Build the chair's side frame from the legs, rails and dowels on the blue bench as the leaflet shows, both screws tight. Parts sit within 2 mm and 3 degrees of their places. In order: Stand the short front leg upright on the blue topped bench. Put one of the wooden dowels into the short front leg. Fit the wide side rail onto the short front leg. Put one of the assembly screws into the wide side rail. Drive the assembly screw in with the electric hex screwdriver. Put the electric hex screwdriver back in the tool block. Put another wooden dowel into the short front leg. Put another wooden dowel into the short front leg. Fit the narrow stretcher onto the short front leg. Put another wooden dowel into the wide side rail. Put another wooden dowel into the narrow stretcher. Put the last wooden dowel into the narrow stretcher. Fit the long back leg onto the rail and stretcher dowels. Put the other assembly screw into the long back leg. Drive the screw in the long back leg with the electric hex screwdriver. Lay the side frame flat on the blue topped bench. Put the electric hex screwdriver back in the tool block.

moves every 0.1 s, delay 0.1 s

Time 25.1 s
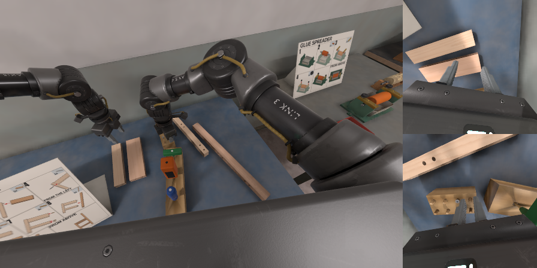C556 R461647345500600500553500415017e515549332 L403640344500600500513500599053e372538302

hold
R500502500
hold
R501500500500500500482
hold
hold
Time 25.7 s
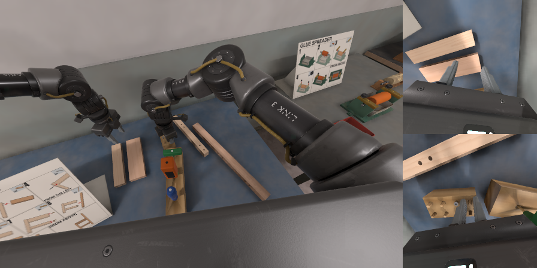C556 R462650345500600500553500415009e515551332 L403640344500600500513500599053e372538303

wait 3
R500498500
R500494500
R500487500
R501481500
R505474498500496500500
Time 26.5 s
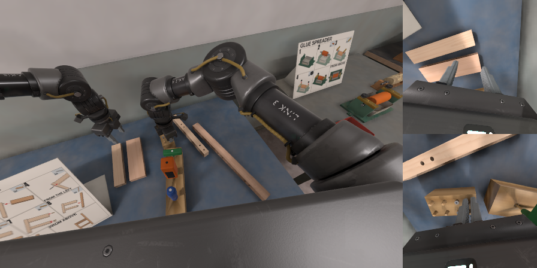C556 R462647345500600500553500415006e515549332 L403640344500600500513500599053e372538303

R513468496500489500500
R530469493500477500500
R546475489500467500500
R558487487499460499500e549471515
R562499485499458499500e550479513
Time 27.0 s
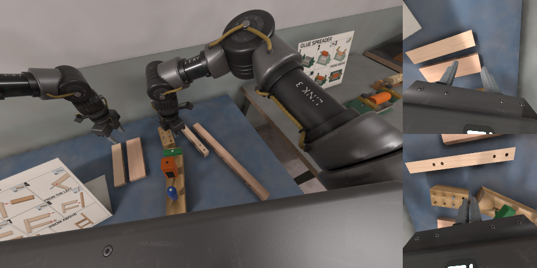C556 R472634343499600501575501434006e528536337 L403640344500600500513500599053e372538303

R560513485499458499500e545491511
R554522486499460499500e538501509
R540526490499469499500
R524524494500480500500
R511517497500490500500
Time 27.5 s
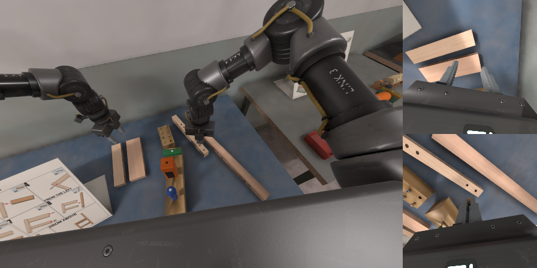C556 R499640336500600500600500495006e548532342 L403640344500600500513500599053e372538303

R504509499
hold
hold
hold
R501507500
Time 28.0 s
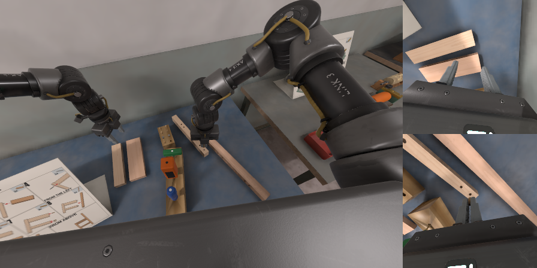C556 R502644336500600500600500504006e549536343 L403640344500600500513500599053e372538303

R501513499
R501516499
R500513500
R501511500
R501508500e502512501
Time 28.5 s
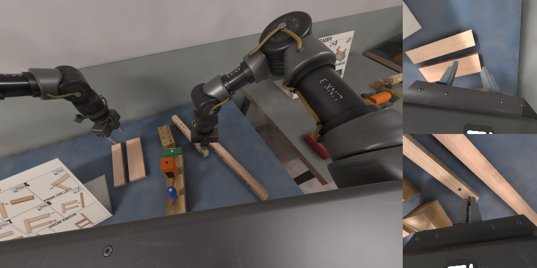C556 R502650335500600500600500504006e549540344 L403640344500600500513500599053e372538303

R500505499e502508501
hold
hold
hold
hold
R500505499
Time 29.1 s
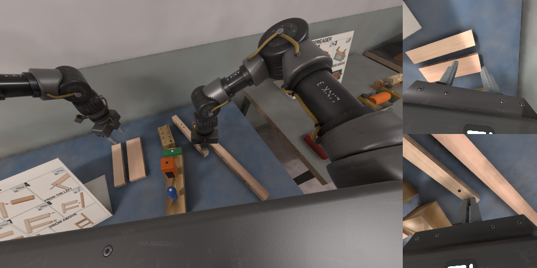C556 R502652336500600500600500504006e549543344 L403640344500600500513500599053e372539303

R500509499
R500511499
R501512499
R501514499
R501515499
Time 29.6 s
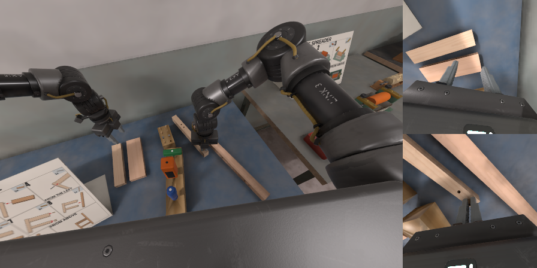C556 R502654336500600501600500504006e549545344 L403640345500600500513500599053e372539303

R501514499
R501514499e502516501
hold
hold
hold
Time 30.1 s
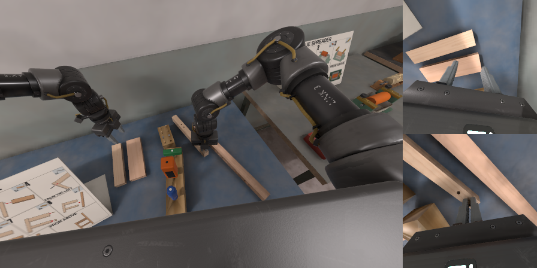C556 R502655336500600501600500504006e549547345 L403640345500600500513500599053e372539303

R500506500
R500501500499500500510
R500500500499500500509
hold
hold
R500499499 L500499500500500500467
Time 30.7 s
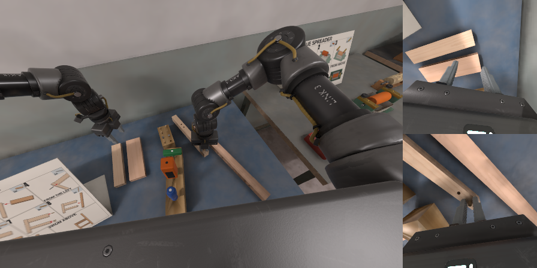C556 R502655336500600500600500504015e550547344 L403640344500600500513500599053e372538302

R500496500 L502494500
R499490501501501500540 L505485501
R497478507505502499540 L510469502
R494466516511503499540 L515454503
R488460531519504498540 L520444503e512462500
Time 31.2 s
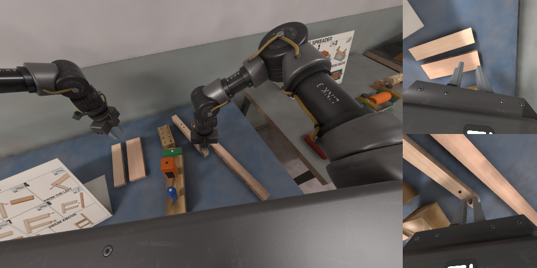C556 R502651336500600503600500503017e549544344 L405634345500600500513500599022e372535302

R482460544526506497540 L522442503e515461500
R476466555530508497540 L524442505
R473474561531508497527e449487482 L525443505
R473487561531507498500e449506483 L527444506e526458500
R475496558530506499500e457527487 L529445506e530456499
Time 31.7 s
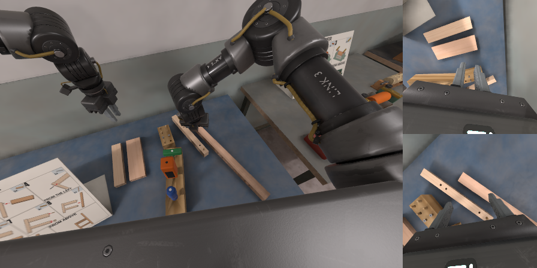C556 R492633359507590543600497491088e533531338 L416605347500600500513500599020e379517302

R482503541523504500500e471532492 L532448506e532461499
R490505525515503500500 L533453506e535464498
R496504512508501500500 L526468505500501501500e529473498
L516481503
L507493501500500500500
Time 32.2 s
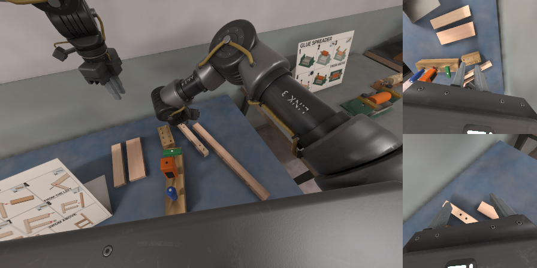C556 R484633377511571569599500484088e519541334 L431581350500600500513500599020e394497301

L502498501
hold
hold
hold
hold
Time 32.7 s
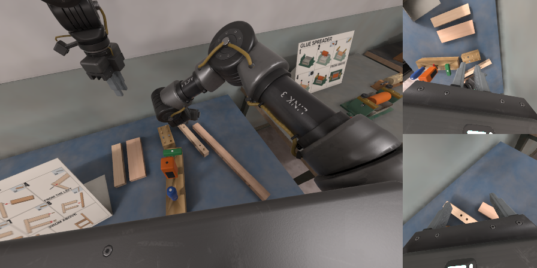C556 R484633377511571570599500484088e519541334 L433579350500600500513500599020e397496301

B500500501
B498500510
B496500527
R498499498 L499500498 B493500544
L497499497 B491500556
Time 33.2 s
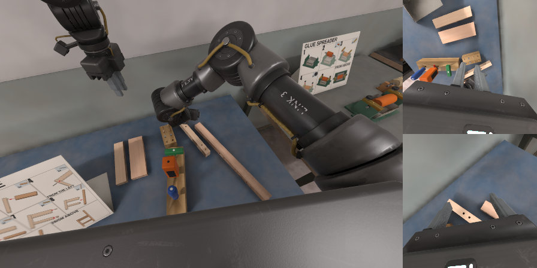C556 R484634377511571570599501484088e518541333 L432579350499600500513500599020e396496300

L497499497 B490499562
R499499499 B491499561
B492500550
B494500536
R503501502 B497500519
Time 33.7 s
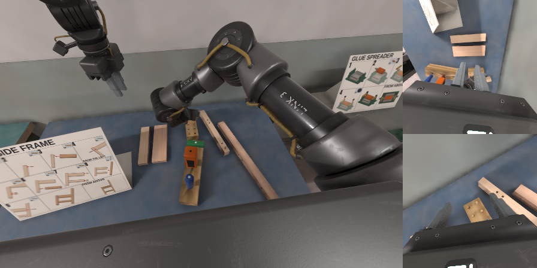C556 R484633377511570570599500484088e519541334 L432579350500600500513500599020e397496301

B498500513
R502501501 L502501502 B495500522
B491500539
R498498497 L497499497 B489499553
B488499558
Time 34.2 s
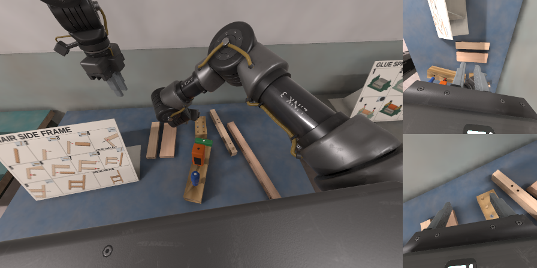C556 R484634377511571570599501484088e518541332 L432580350499600500513501599020e395496300

B488499554
R501500501 B491500541
B495500523
R503501502 L504500502
R503501502 L503501502
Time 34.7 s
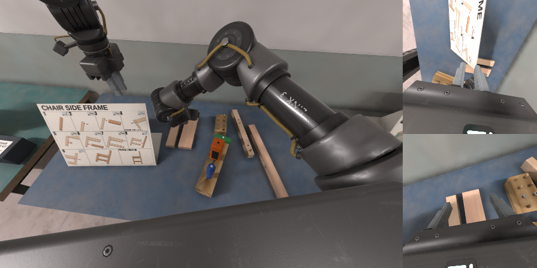C556 R484633378511570570599500484088e519541334 L432579350500600500513500599020e396496302

hold
L500500500
hold
hold
hold
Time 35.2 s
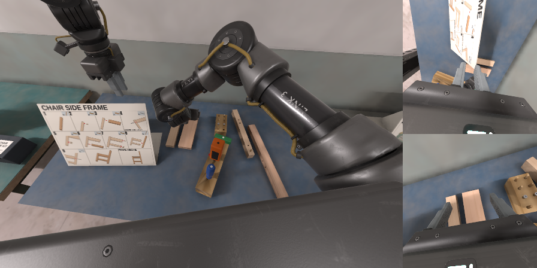C556 R484633377511571570599500484088e519541334 L433579350500600500513500599020e397496301

hold
R500507500e502510502
R499516499e504521503
R499527499e501529503
R499533500e501535500
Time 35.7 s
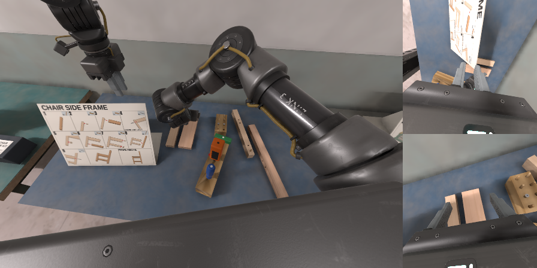C556 R484636377511571570599500484088e520545335 L433579350500600500513500599020e396496301

R499537499500499500500e506541501
R499538499e508543500
R499536499e510542499
R499532499e509539497
R500524499500500500500e508530497
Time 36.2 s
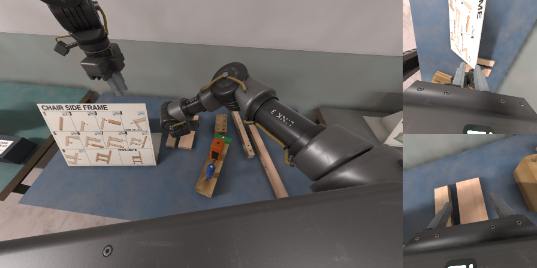C556 R483654377511571570599500484088e522565334 L433579350500600500513500599020e396496301

R500517499e505520497
R500509500
hold
hold
R500499500500500500460
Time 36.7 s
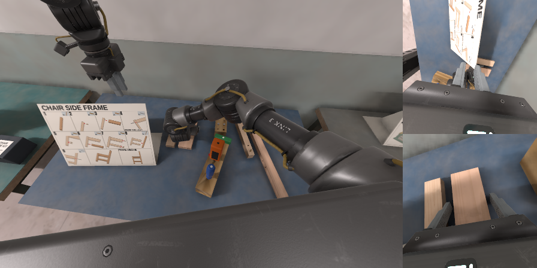C556 R483662377511571570599500484088e524574333 L433579350500600500513500599020e396496301

R500499500500500500460
R500499500500500500460
R500500499500500500460
R500500500500500500460
R500500500500500500490
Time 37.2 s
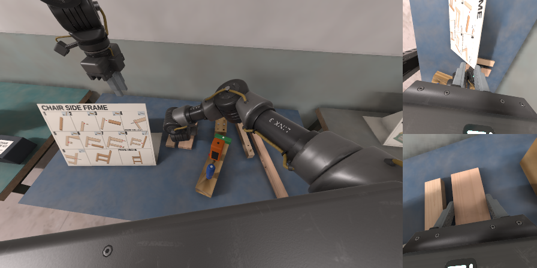C556 R483662377511571570599500484069e524574333 L433579350500600500513500599020e396496301

R500500500500500500490
R500500500500500500490
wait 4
R500496500 L507499500
R500490499499500501500 L517501501
R501479498497500504500 L534511503
R503470495493502508500 L547524504
R505464490487504515500 L551539504
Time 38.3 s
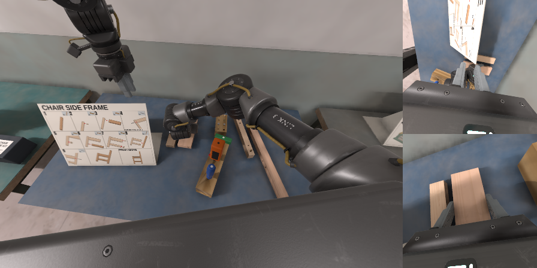C556 R484656376509573568599503484069e526571335 L442582351500600500513500599020e401497304

R506462485482505520500 L544546503
R506460482478507523500 L529540501e520523519
R506459480477508523500 L516525500
R507459479475508521500 L506511499
R507459477474508520500
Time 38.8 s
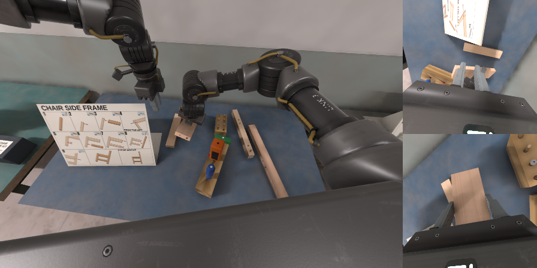C556 R486637368486590540590528468069e551558344 L457600352499600500513500599020e412508314

R508460476473508519500e549487501 L500500500
R509460476472509517500
R510460475471509516500e542489497
R511460474470508514500e539487494
R512460472470508512500e535490495
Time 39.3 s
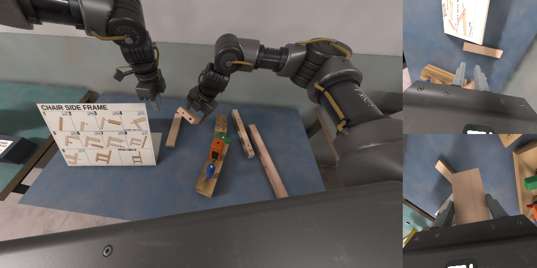C556 R491618356462592501574531441069e575552344 L458600352500600500513500599020e413509315

R513460471469508511500
R514463471469507509500
R514467472470505508500
R511477478477503505500
R508486485485502503500
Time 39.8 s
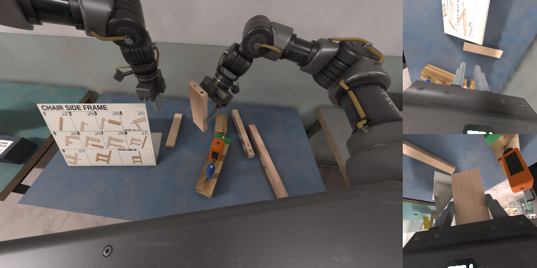C556 R497600342446576463563507423069e590551341 L458600352500600500513500599020e413509315

R504493492492501501500
hold
hold
hold
R500500500500500501500 B501500495
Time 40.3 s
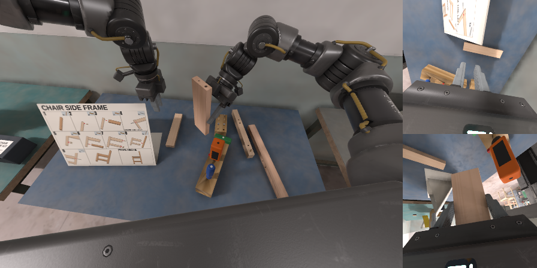C556 R499598339445571456562500421069e593553340 L458600352500600500513500599020e413509315

B504500482
L501500500 B507500464
B510500449
R504500501 B512499440
L503500501 B512499439
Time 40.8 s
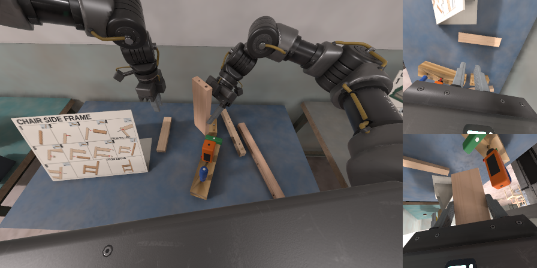C556 R499598340444571457562500421069e591553342 L458600352500600500513500599020e411509312

B510499445
L499499498 B508500457
B505500476
R497499499 B503500489
L497500499 B503500484
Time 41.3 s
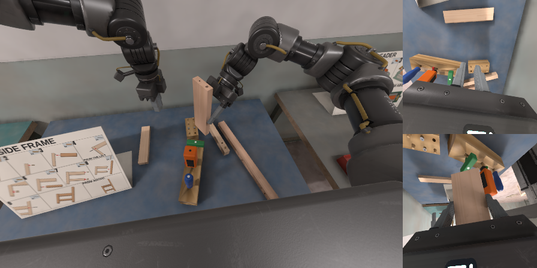C556 R499598339444570456562501421069e593553340 L458600352499600500513500599020e412509315

B505500466
L502500500 B508500450
R505500501 B509499443
L504500501 B509499442
B508499452
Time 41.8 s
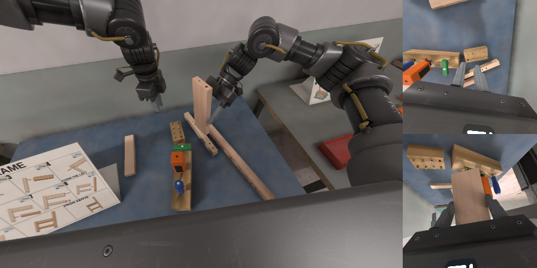C556 R499598339444570456562500421069e590553341 L458600352500600500513500599020e410509312

R498498498 B506500467
L496499498 B502500486
R497499499
hold
L499500499
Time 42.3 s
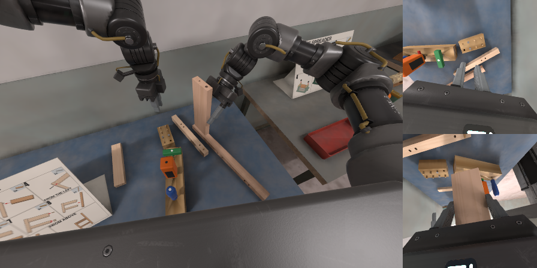C556 R499598340444570456562501421069e594553340 L458600352499600500513500599020e413509315

hold
R501499500
hold
hold
hold
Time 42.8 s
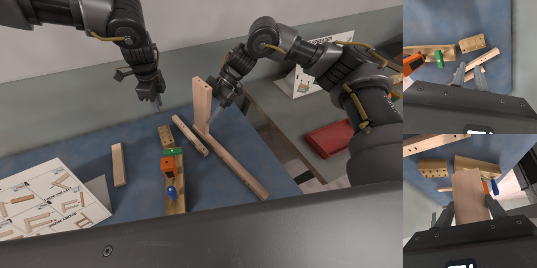C556 R499598339444570456562501421069e593553340 L458600352500600500513500599020e413509315

hold
hold
R500505500 L500505500
R500513500 L500513499
R501531500 L500530499
R501546500 L500545500
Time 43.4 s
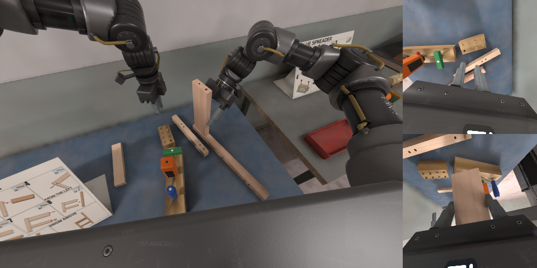C556 R499601340444571456562501421069e593554340 L458603352500600500513500599020e413510316

R501555500 L500555501
R501554501 L500557501e503538513
R500542500 L500557499e503538511
R500528499 L500553498e503536509
R500515499500501499500 L500539499e502528506
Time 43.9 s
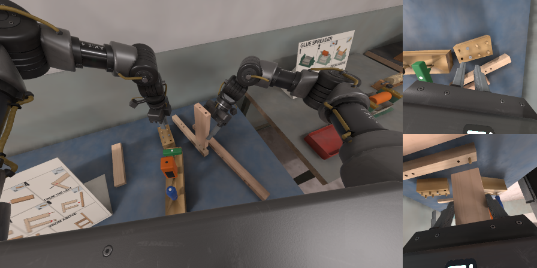C556 R499626339444570456562500421069e592568338 L458631352500600500513500599020e414528322

R500507500 L500523500e501516503
R500502500500500500500 L501510500e500506501
hold
hold
hold
R499501500
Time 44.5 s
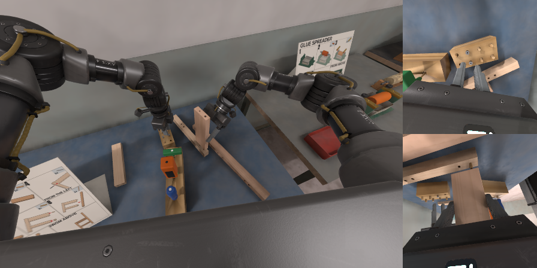C556 R499629340444571456562500421069e591570338 L458640352500600500513500599020e415536324

R499503500
R499505500
R500506500
R500506500
R500505500
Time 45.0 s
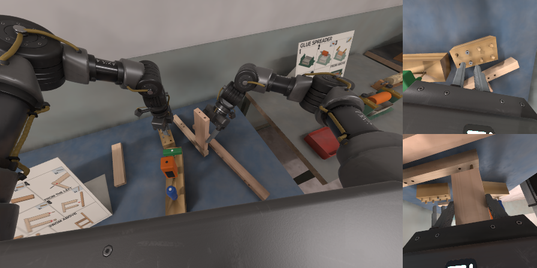C556 R499631340444571456562500421069e591571338 L458640352500600500513500599020e415536324

R500505500
R500504500
R500503500
hold
hold
R500506499
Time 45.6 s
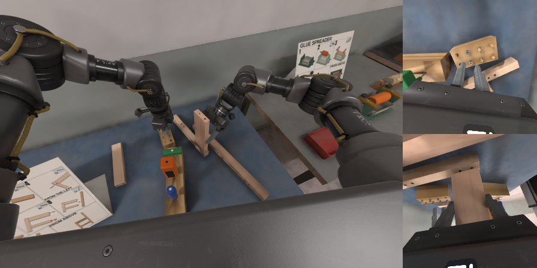C556 R499633340444570456562500421069e590572338 L458640352500600500513500599020e415536324

R500510499501500499500
R500513499
R500515499501500499500
R500517499
R499518499502500498500
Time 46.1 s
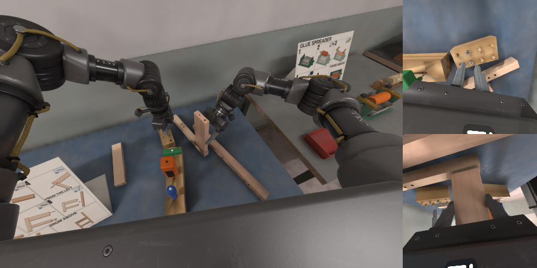C556 R499635340444571456562500421069e590573339 L458640352500600500513500599020e415536325

R499518499
R500518499
R500519499 L499501502
hold
hold
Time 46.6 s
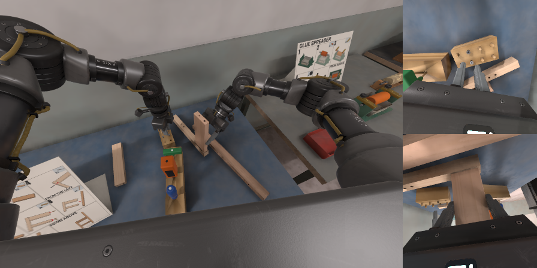C555 R499636341444570456562501421069e589574339 L458640353499600500513500599020e415536325

hold
R500509500501500498500
R500502500501500499516
R500501500
hold
R500499499 L500499499
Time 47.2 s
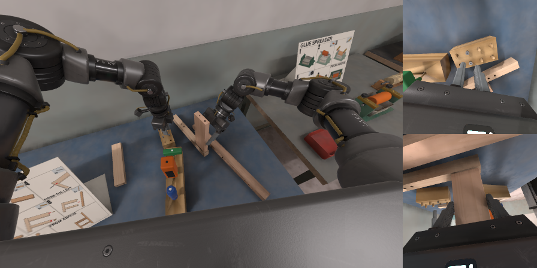C556 R499636340444570456562501421079e590574337 L458640352500600500513500599020e415536324

R500498499500500499500
hold
hold
R500501500
hold
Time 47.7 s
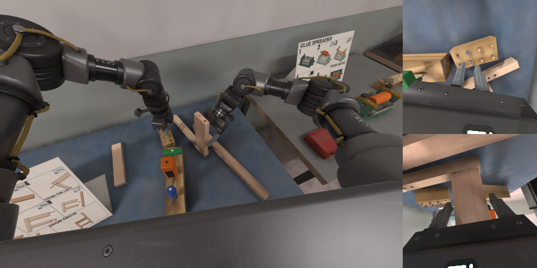C556 R499636340444571456562500421085e590574338 L458640352500600500513500599020e415536324

hold
hold
R502497502 L501501500500500499500
R506493505 L502502501
R511486509499500502500 L502504501
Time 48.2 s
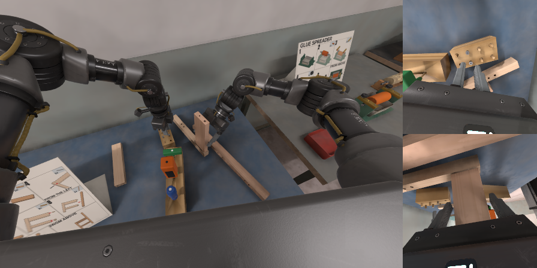C556 R499636340444571456562500421085e590574338 L458640352500600500513500599020e415536324

R515482511497500504506 L502506500
R513487510491500511500 L501506500500501500500
R507495506485500519500 L501504500
R502503503481500525500 L500503500
R501506501479500527500
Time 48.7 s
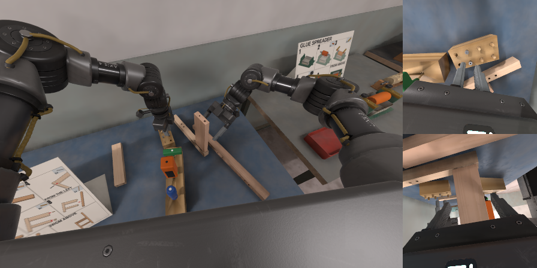C556 R504629344435557449562500421091e594574337 L459642353501600500514500599020e415538325

R500507500478500527500
R499507500480500526500
R499505500485500520500
R499503500491500512500
R500501500496500505500
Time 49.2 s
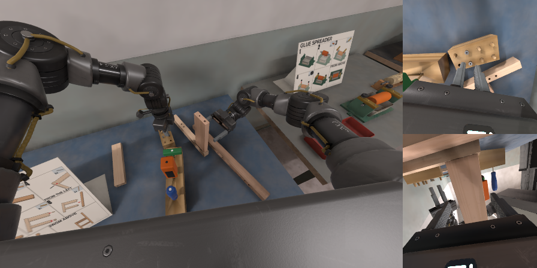C556 R505632345422506438562500422091e583585336 L459643352501600500514500599020e415538324

R500500499498500502500
hold
hold
R500500500
L500501500
L501505500
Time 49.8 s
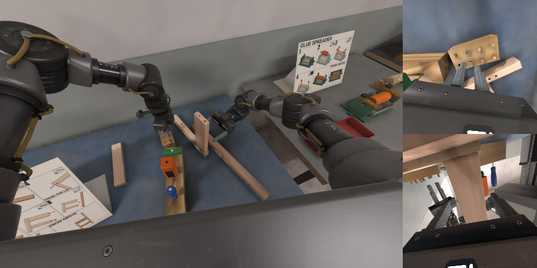C556 R505633345422500438562500422091e580586336 L459643352501600500514500599020e415538324

L501510500
L501514500
L501514501
L501512500
L500507500
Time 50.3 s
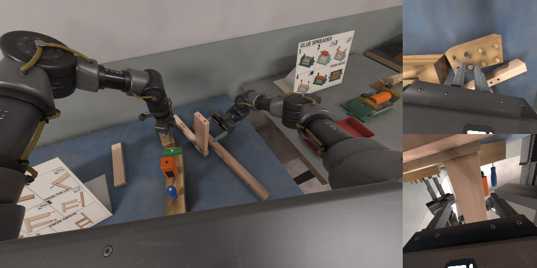C556 R505633345422500438562500422091e580586336 L459648353500600500514500599020e417542325

L500503500
hold
hold
L500500500500500500480
hold
hold
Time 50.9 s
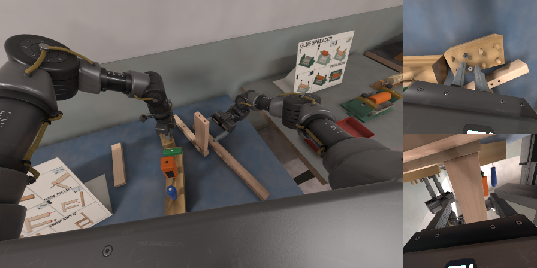C556 R505633345422500438562500422091e580586336 L459649353500600500514500599020e417544325

hold
hold
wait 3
L500495500
L500490500
L500479500
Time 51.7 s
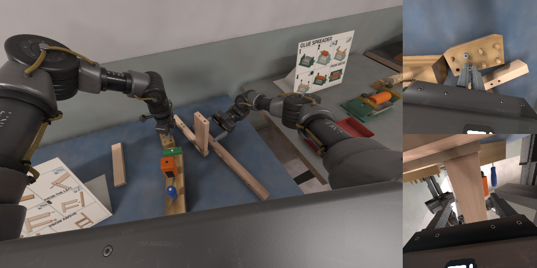C556 R505633345422500438562500422091e580586336 L459649353500600500514500599007e417544325

L500469499
L498461499e495469495
L495459499e492467493
L480461499e480469489
L463467497499499500500e467474485
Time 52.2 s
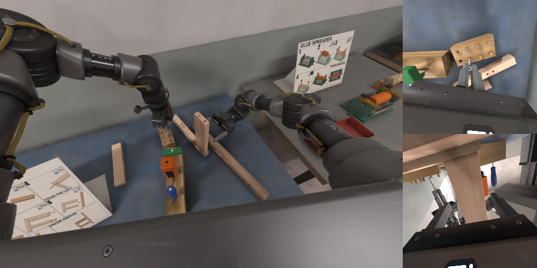C556 R505633345422500438562500422091e580586336 L458634353501600500514500599007e414532323

L447483496e458484483
L441500495
L454510496
L473511497500499501500
L490507499
